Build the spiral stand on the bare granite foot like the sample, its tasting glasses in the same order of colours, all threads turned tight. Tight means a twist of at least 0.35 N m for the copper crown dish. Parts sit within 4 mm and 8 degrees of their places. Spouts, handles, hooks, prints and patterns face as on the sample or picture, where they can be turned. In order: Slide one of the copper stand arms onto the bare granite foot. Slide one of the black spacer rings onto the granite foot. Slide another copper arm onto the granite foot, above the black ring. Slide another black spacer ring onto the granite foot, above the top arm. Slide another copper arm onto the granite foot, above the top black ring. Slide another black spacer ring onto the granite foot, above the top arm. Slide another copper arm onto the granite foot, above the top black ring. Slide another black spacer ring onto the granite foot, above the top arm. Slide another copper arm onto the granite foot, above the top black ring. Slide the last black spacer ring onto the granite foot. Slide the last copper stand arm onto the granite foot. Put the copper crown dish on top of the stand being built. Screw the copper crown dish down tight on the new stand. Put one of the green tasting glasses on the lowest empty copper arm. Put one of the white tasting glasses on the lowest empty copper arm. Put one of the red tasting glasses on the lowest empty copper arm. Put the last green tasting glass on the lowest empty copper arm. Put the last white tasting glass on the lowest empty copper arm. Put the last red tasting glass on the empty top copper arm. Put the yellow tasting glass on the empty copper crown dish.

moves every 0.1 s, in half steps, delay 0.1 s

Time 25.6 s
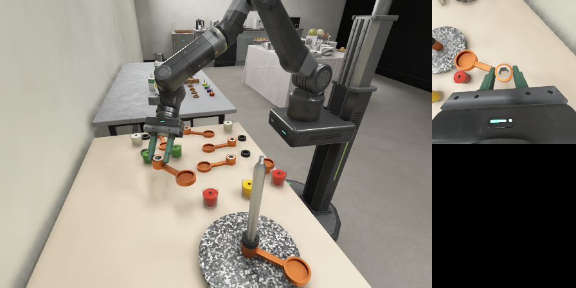C531 R459593377489571430401500515038e528487443

R573436442498462499500
R571436441498462499500
R570438443498462499500
R572438444498462499500
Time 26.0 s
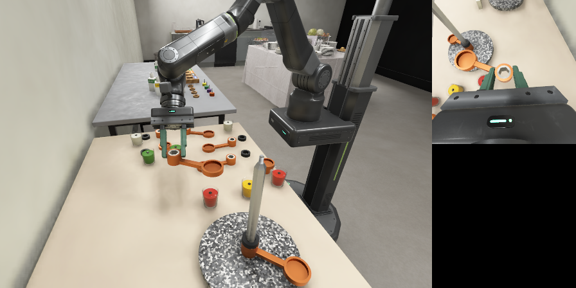C531 R474580364509571430401500487038e536481439

R573436442498464499500
R573436442498464499500
R572436444498462499500
R572436444498462499500
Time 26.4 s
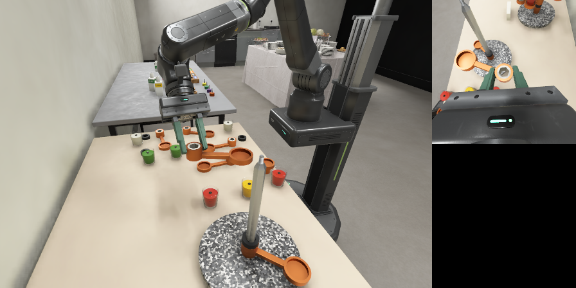C531 R490567351528571435408500460038e542479434

R572436444500462500500
R572438444500462500500
R572438444498462499500
R572444444498464499500
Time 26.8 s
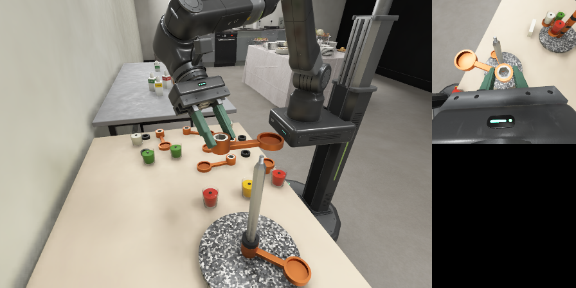C531 R505554339545571446424500435038e547480427

R571452445498464499500
R563474452499468497500
R547496464501474498500
R526502482
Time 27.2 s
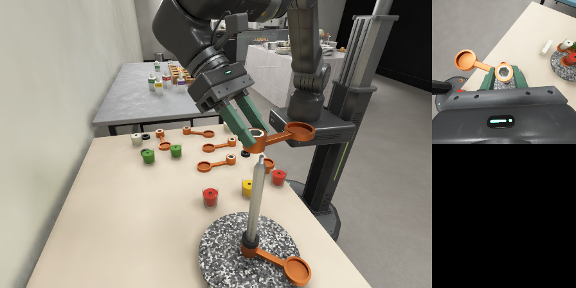C531 R519547327558571460442500418038e550485418

R509498496498496499500
R503496504
hold
R501502503
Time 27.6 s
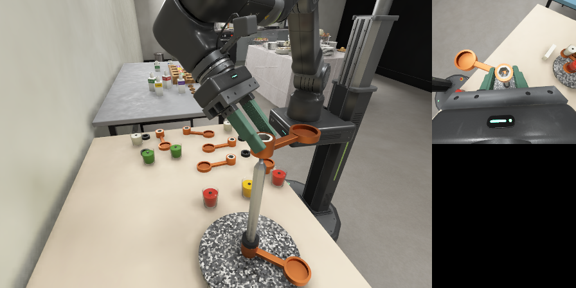C531 R521547326559571462446500416038e550488415

R503518504
R504534502
R504544502
R501550503
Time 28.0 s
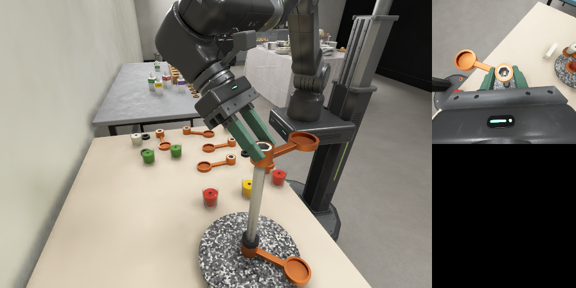C531 R521553325559571461446500416038e550489415

R501568503
R501586503
R501600503
R503602504
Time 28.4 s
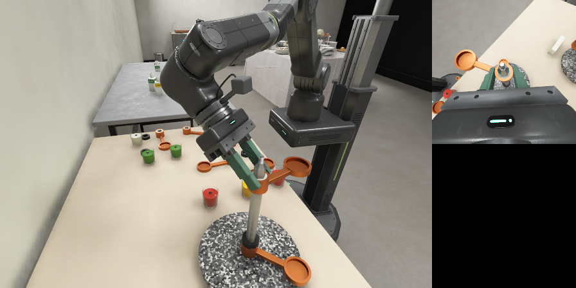C531 R521569325559571461446500416038e548493412

R503602504
R503600504
R501594503
R501584503
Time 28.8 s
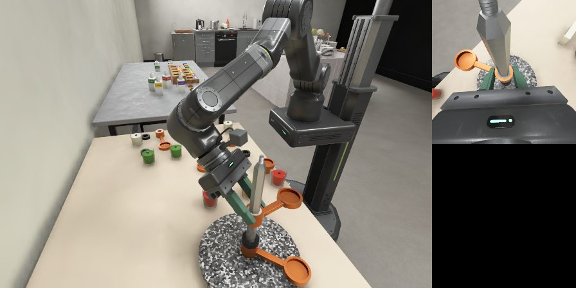C531 R521592325559571461446500416038e544502407

R501560503
R501536503500500500512
R501514503
hold
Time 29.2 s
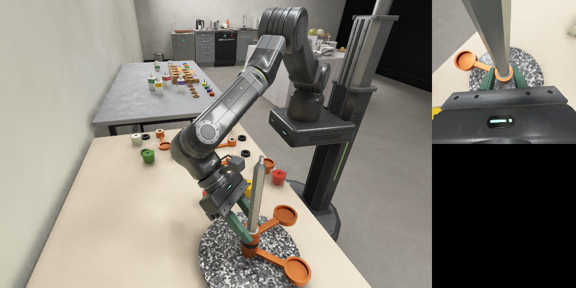C531 R521604325559571461446500416038e542510404

hold
hold
hold
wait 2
R482476515
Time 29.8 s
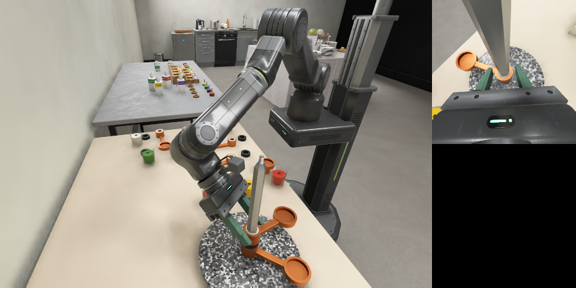C531 R521604325560571462446500416050e542510404

R466456534
R471458566500498500500
R491476591500494500500
R507494604500494500500
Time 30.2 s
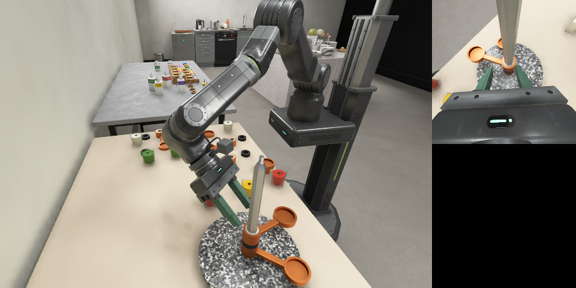C531 R516598335560571462447500415050e540505408

R516506609500494500503
R520510609
R520510609502494501500
R520510609502494501500
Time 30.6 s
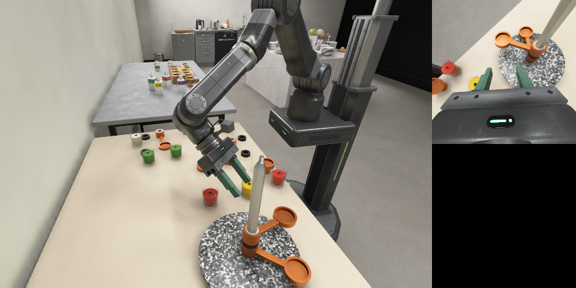C531 R519599358561570464449500414053e539494418

R520512609500494500500
R520512609500494500500
R520510609500494500500
R520510609500494500500
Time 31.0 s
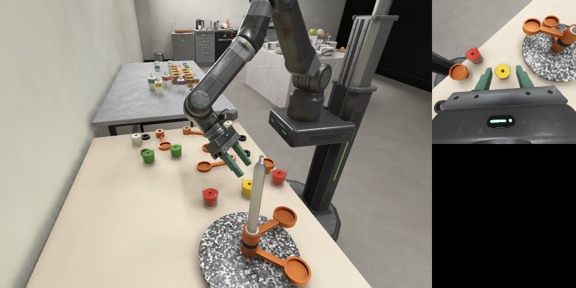C531 R523602381562571466453499412053e538487428

R518510608502494501500
R518512608503494499500
R520512609501494498503
R520512609500494500500
